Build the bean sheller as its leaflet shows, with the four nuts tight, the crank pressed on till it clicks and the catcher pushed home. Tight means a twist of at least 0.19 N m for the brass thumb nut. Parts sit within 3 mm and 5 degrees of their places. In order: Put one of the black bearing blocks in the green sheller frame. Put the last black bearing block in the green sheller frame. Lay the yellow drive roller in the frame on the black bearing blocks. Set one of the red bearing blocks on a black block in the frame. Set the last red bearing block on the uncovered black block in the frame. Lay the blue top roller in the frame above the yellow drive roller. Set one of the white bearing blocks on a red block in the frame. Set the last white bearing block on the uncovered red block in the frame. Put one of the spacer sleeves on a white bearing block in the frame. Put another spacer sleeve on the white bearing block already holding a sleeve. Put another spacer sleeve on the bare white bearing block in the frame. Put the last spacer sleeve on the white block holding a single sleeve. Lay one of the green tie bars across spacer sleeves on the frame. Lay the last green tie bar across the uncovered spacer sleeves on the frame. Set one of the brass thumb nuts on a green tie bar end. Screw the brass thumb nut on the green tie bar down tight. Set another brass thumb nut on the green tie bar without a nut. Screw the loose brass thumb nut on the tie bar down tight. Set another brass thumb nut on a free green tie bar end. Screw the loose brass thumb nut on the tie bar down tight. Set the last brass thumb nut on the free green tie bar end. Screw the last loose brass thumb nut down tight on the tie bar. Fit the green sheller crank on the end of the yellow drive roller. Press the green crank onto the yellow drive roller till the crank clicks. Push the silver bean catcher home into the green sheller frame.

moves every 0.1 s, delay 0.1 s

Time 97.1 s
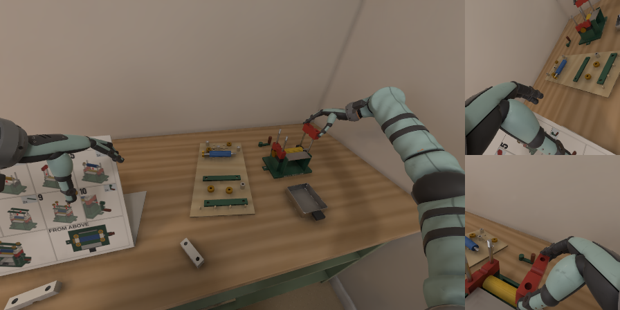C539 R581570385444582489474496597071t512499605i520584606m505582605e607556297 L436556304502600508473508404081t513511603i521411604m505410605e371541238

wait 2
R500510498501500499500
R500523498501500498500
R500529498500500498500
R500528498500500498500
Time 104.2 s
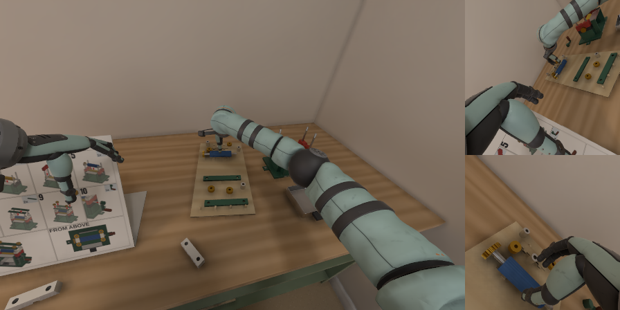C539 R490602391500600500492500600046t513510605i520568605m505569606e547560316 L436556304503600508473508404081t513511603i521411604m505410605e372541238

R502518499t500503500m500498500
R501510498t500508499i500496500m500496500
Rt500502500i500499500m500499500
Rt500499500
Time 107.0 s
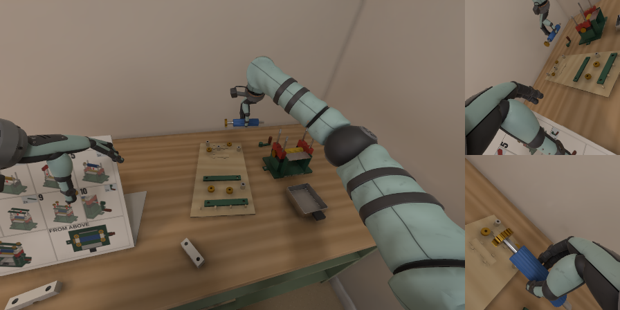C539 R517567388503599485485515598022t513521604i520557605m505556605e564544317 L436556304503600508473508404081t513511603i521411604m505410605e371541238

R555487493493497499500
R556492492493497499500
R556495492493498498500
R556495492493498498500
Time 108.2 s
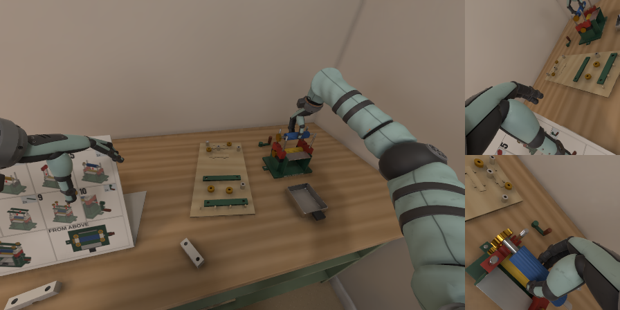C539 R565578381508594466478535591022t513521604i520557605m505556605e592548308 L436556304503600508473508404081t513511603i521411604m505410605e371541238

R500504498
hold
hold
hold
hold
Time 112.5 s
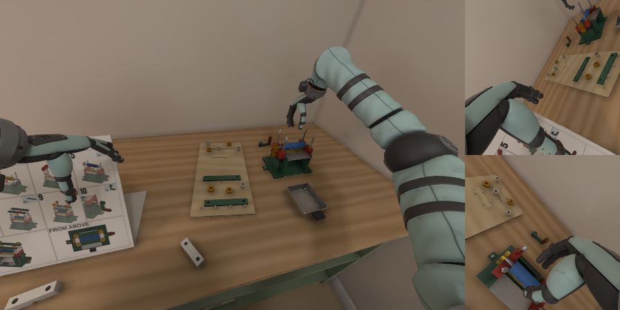C539 R558564378505595468476532592039t512513604i520565606m505565606e591542309 L436556304503600508473508404081t513511603i521411604m505410605e371541238

R453501474501500508500
R452501474501500508500
R452501474502500507500
R452501473502500507500
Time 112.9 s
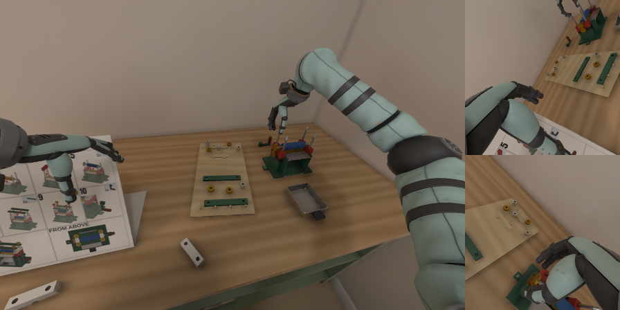C539 R537563367495596471473526593039t512513604i520565606m505565606e593543308 L436556304502600508473508404081t513511603i521411604m505410605e371541238

R452501473502500508500
R452500474502500508500
R452500474501500508500
R453501474501500507500e480508509
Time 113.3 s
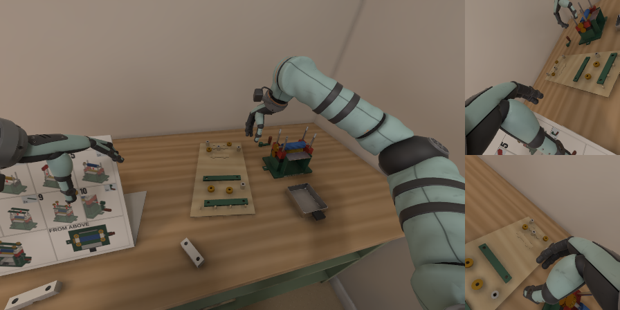C539 R516564357485596475471520594039t512513604i520565606m505565606e589544310 L436556304503600508473508404081t513511603i521411604m505410605e371541238

R453500474502500507500e477509510
R453500475502500508500
R453502475502499507500
R454505475502499507500
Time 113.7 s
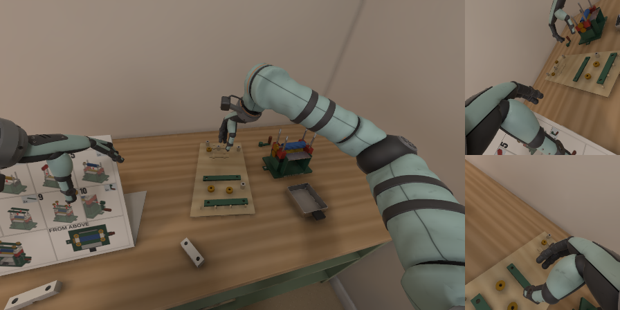C539 R494565346475594477469514594039t512513604i520565606m505565606e580547314 L436556304503600508473508404081t513511603i521411604m505410605e371541238

R455511474502500508500
R459518476502500508500
R462526479502500508500
R466533481502500508500e477536499
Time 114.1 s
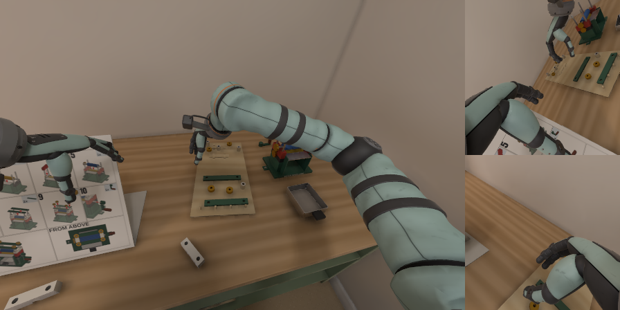C539 R474570335466592480467508594039t512513604i520565606m505565606e568551317 L436556304503600508473508404081t513511603i521411604m505410605e372541238

R470538482502500508500
R474537484502500507500
R479533487502500506500
R486522491501500504500
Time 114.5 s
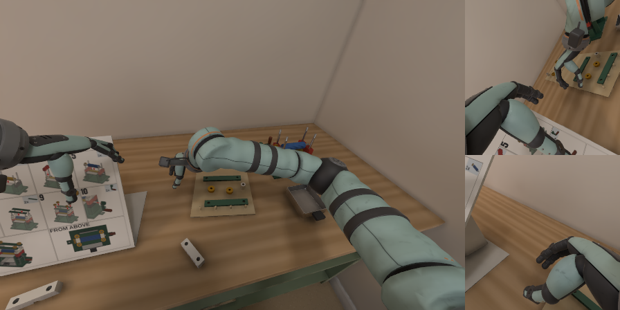C539 R460587328456588483467502594039t512513604i520565606m505565606e559567316 L436557304503600508473508404081t513511603i521411604m505410605e372541238

R495509495
R500501498
hold
hold
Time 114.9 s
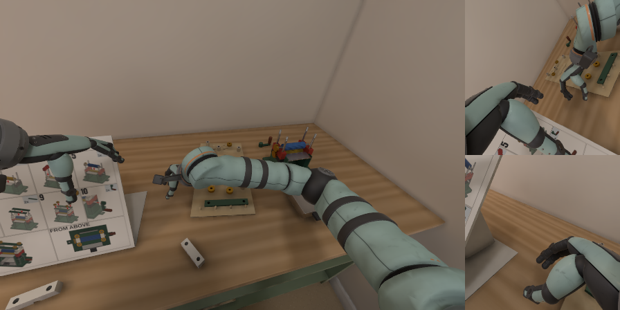C539 R456593326453587483467500594039t512513604i520565606m505565606e557572314 L436557304503600508473508404081t513511603i521411604m505410605e372541238

hold
hold
R503499501
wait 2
R501498499
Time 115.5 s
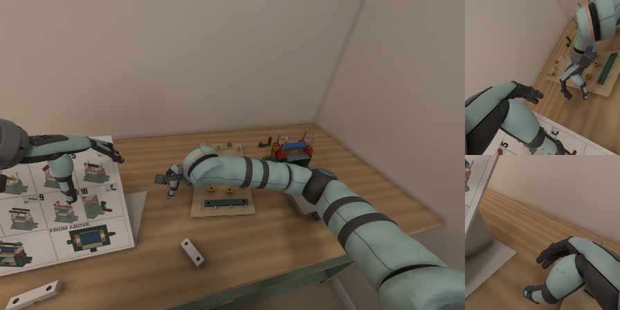C539 R456593326453587483467500594039t512513604i520565606m505565606e557573314 L436557304503600508473508404081t513511603i521411604m505410605e371541238

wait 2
B498494506
B493485516
B488474527
B485464536
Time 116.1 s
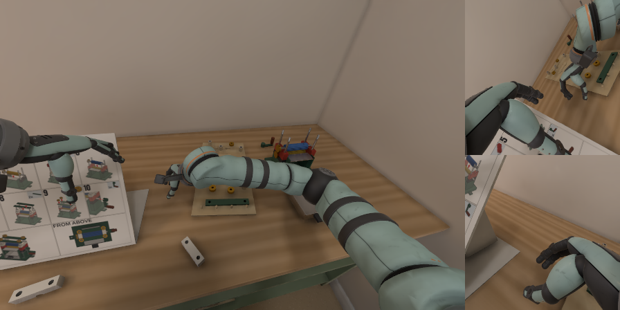C539 R457593326454587483467501594039t512513604i520565606m505565606e559572313 L437557304503600508473508404081t513511603i521411604m505410605e372541239

B482455545
B479448552
B477443557
B477441560
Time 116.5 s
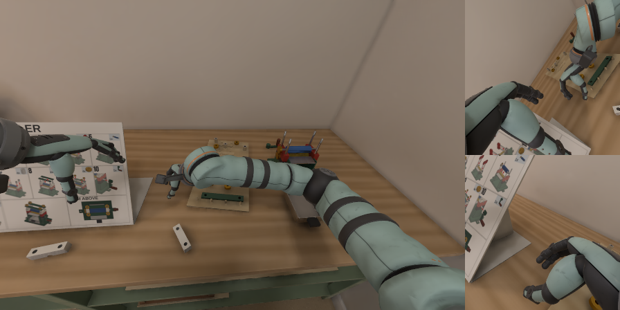C539 R457593327453587483467500594039t512513604i520565606m505565606e557573314 L437557304503600508473508404081t513511603i521411604m505410605e370541243

B477440561
B477441559
B478445556
B480451550
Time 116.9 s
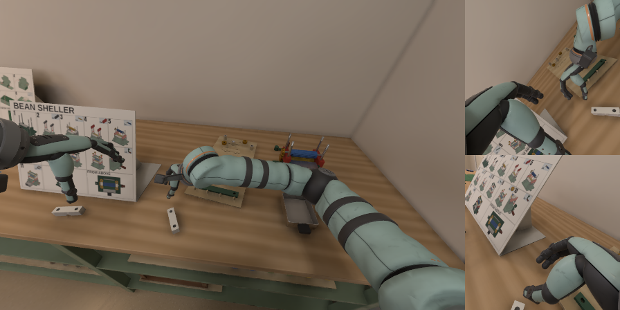C539 R456593327453587483467500594039t512513604i520565606m505565606e556573314 L436557304503600508473508404081t513511603i521411604m505410605e369541243

B483458543
B486467534
B490477524
B495488512
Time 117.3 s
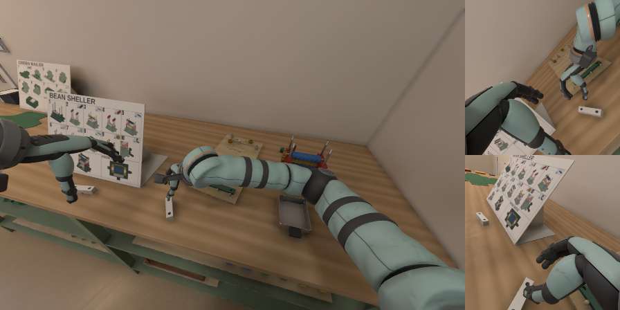C539 R455593327453587483467500594039t512513604i520565606m505565606e556573315 L436556304502600508473508404081t513511603i521411604m505410605e369541240

hold
hold
hold
hold
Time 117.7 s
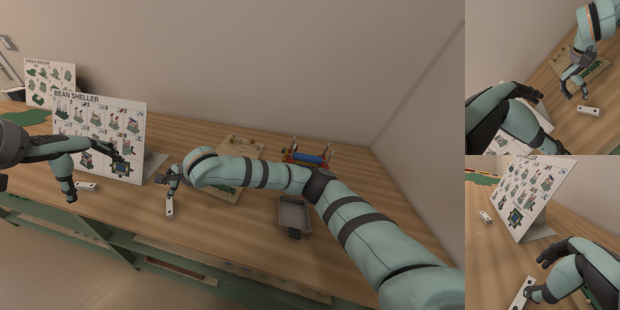C539 R456593327453587483467500594039t512513604i520565606m505565606e558573314 L436557304503600508473508404081t513511603i521411604m505410605e372541238

hold
hold
hold
hold
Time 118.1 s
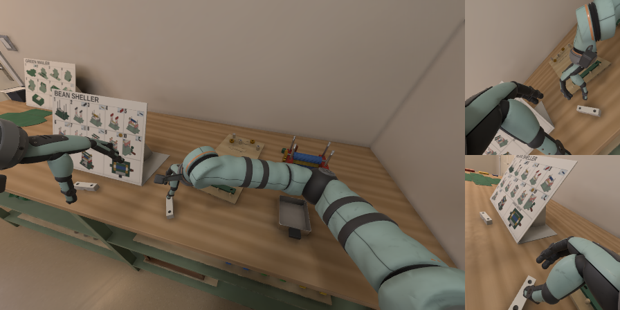C539 R456593326453587483467500594039t512513604i520565606m505565606e557573315 L436556304502600508473508404081t513511603i521411604m505410605e371541239

R503510500t500498500i500502500m500502500
R506520500t500493500i500508500m500507500
R507524500t500487500i500513500m500513500
R507522501t500483500i500516500m500516500
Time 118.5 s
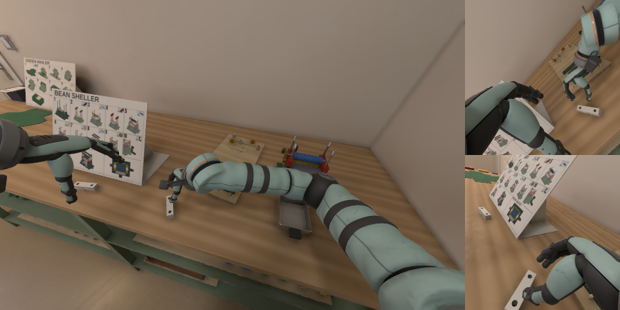C539 R457599327453587483467500594047t512510605i520570606m505569606e559576313 L436557304503600508473508404081t513511603i521411604m505410605e372541238

R505513500t501482499i500516499m500518500
Ri500510499
Ri500506498
Rt500498499
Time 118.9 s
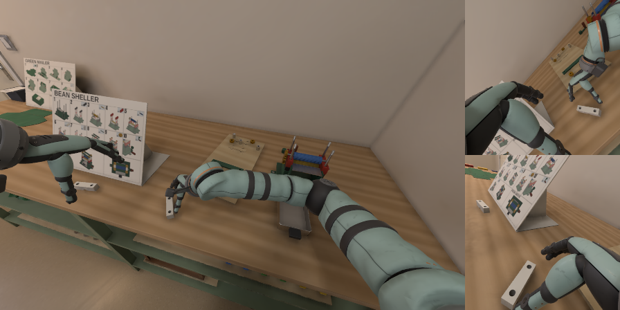C539 R459604327453587483467500594080t513491604i520588605m505589606e561580312 L436557304503600508473508404081t513511603i521411604m505410605e371541238

hold
hold
R495509497
R489519495
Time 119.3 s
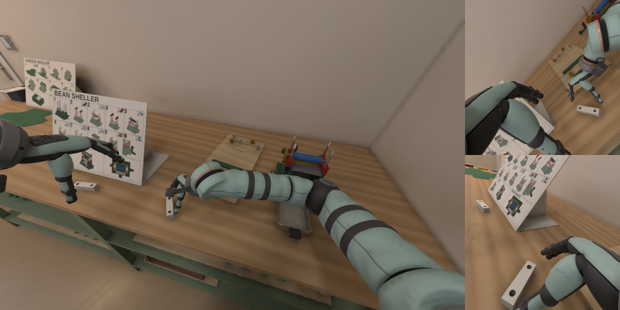C539 R458605327453587483467500594080t513490603i520586605m505590606e561580312 L436557304503600508473508404081t513511603i521411604m505410605e371541238

R489520495
R492516496
R496508497
hold
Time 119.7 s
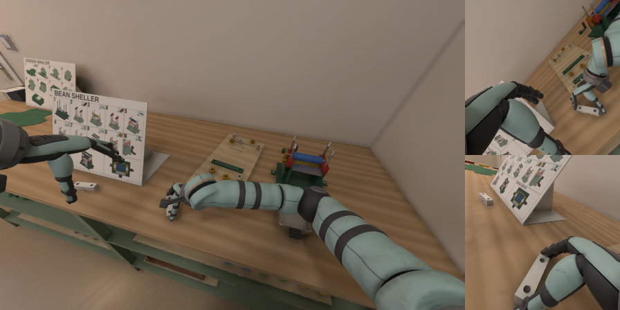C539 R454613325453587483467500594080t513490603i520586605m505590606e557585309 L436557304503600508473508404081t513511603i521411604m505410605e372541238

hold
hold
hold
Rm500499499
hold
hold
R501499499
hold
Rm500500501
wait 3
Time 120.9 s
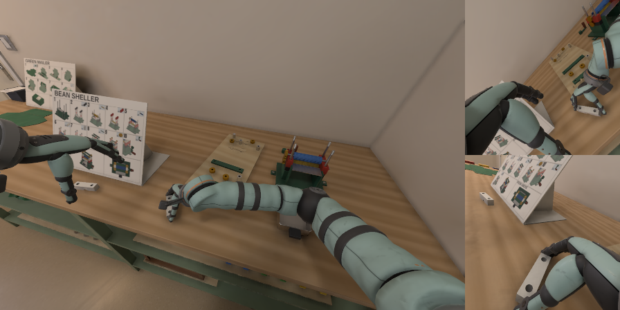C539 R454613325453587484467500594080t513490603i520586605m506590605e556585309 L436557304503600508473508404081t513511603i521411604m505410605e371541239

hold
Rt500510501i500497500m500495500
Ri500496500
Rt500509501i500497500
Rt500502501i500504499m499495500
Rm499494500
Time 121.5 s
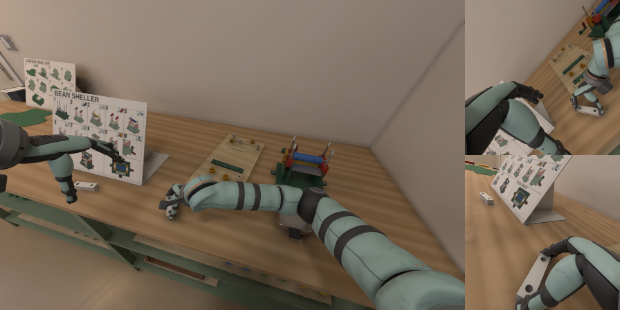C539 R454613325453587484467500594076t513496604i520584606m506586605e556585309 L436557304503600508473508404081t513511603i521411604m505410605e372541239

hold
Rm500494500
Rt499503500i500499500m500498500
Rt500510501i500496501m500495500
Rt500518501i500492502m499492501
R501496499t500520501i500492502m499490501 L498499501500498500500
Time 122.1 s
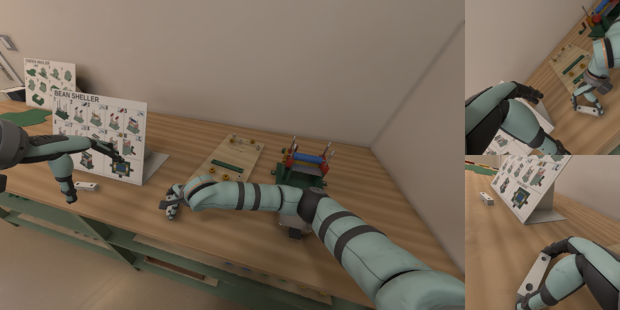C539 R454613325453587484467500594074t513497604i520586605m506583605e556585309 L436557304503600508473508404081t513511603i521411604m505410605e372541238

R501489499500501500500i500492502m499488500 L490499505500493498500
R500481500i500491502 L482500508500488496500
R500472499 L476501511501485495500
R501468499m500488500 L473501513501483495500
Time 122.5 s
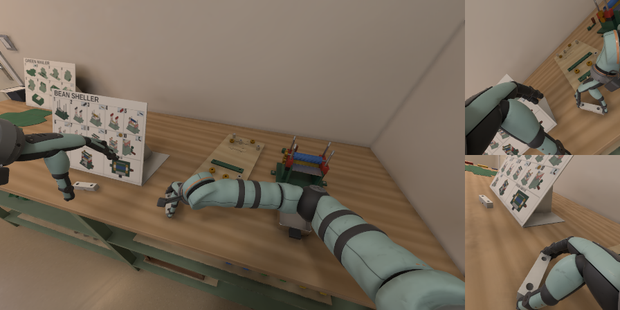C539 R453609325453587484468500595072t513499605i520584606m505583605e556584310 L432557306505600508483509402081t513511603i521411604m505410605e371541236

R501471499e499481508 L473501514500482495500
R501477499 L473501514500482495500
R502487500 L473501514501482495500
L473501513501482495500
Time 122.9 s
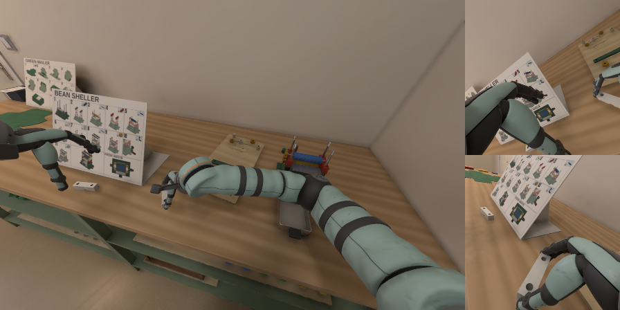C539 R454598325453587484468500595072t513499605i520584606m505582605e555576313 L420558313511599510510509401081t513511603i521411604m505410605e370541232

L473501513500482495500
L473501513500482495500
R501499499t501520501i499493502 L474502513501482495500
L475505513502482495500
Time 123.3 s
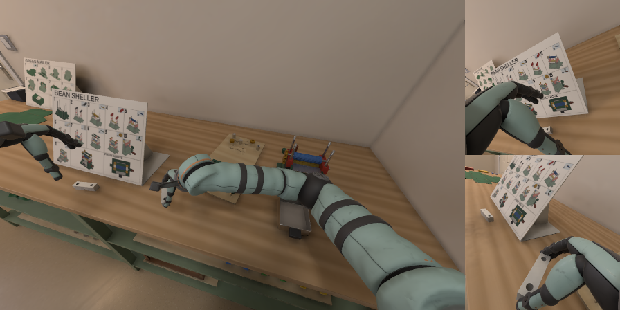C539 R454597325453587484468500595072t513499605i520584606m505582605e555576313 L407559319516598514537507407081t513511603i521411604m505410605e370541231

L477508512502482496500
L478510511502482496500
L479512510503482496500
L480516509503482496500
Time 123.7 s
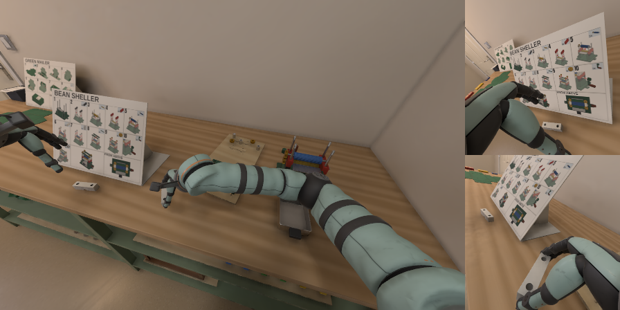C539 R454597325453587484468500595072t513499605i520585606m505582605e555576313 L396563325519596521561505421081t513511603i521411604m505410605e370543232

L482518508504482497500
L483520508504482497500
L484522508505482497500
L485524507505482497500
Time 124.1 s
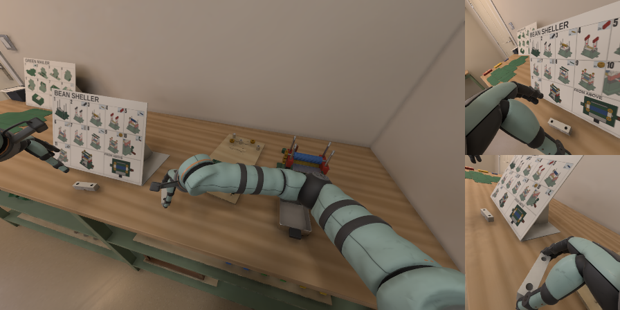C539 R454597325453587484468500595072t513499605i520585606m505582605e555576313 L387572330518593531581504441081t513511603i521411604m505410605e370547234

L485524507505482497500
L485523507504482497500
L485523507504482497500
L485526507505483497500
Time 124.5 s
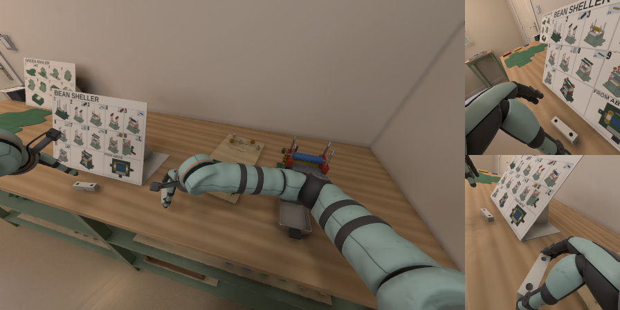C539 R454597325453587484468500595072t513499605i520585606m505582605e555576313 L380583334513590542594503465081t513511603i521411604m505410605e371553237

L487531507505484498500
L490534505503487498500
L495533502502493499500
L500526500
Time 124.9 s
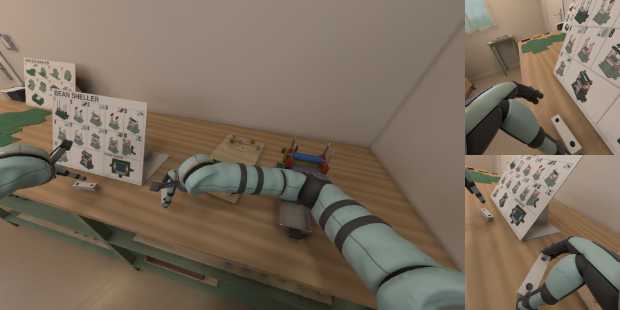C539 R454597325453587484468500595072t513499605i520585606m505582605e555576313 L373597337506587549599500488081t513511603i521411604m505410605e373561241

L502512499
hold
L501498499
L501498499
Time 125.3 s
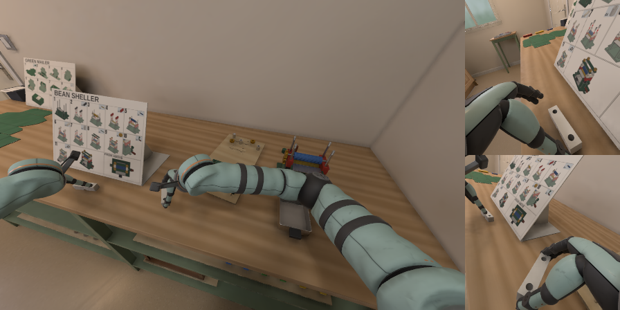C539 R454597325453587484468500595072t513499605i520585606m505582605e555576313 L373604337505586550600500490081t513511603i521411604m505410605e373564241

L501502501
L501511506
L501518510
L501518511
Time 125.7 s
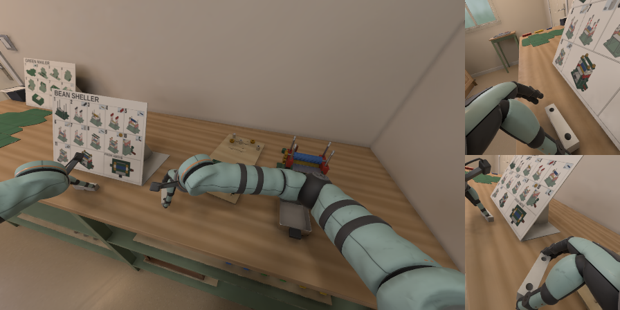C539 R454597325453587484468500595072t513499605i520585606m505582605e555576313 L373608340505587550600500490081t513511603i521411604m505410605e374566242

R501498499 L502514508
L502506503
hold
Lm500501500
